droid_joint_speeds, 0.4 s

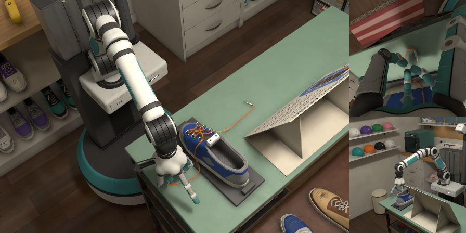R joints 15 21 86 2 68 -118, 624 -139 38, 7 1 -100, -23 97 -1, 12, tips 0 -14 132, 111 -35 131, 8 11 133, -8 12 132, -111 -36 131. Torso joints 454. Base. Camera 1087 -420 1114, -48 33 -81, 66 75 -8

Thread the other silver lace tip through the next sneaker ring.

[0.00, 0.17, -0.12, -0.04, 0.11, -1.13, 0.92, 0.000, 0.000, 0.000, 0.000, 0.000, 0.000, 0.000, 0.000, 0.000, 0.000, 0.000, 0.000, 0.000, 0.000, 0.000, 0.000, 0.000, 0.000, 0.000]
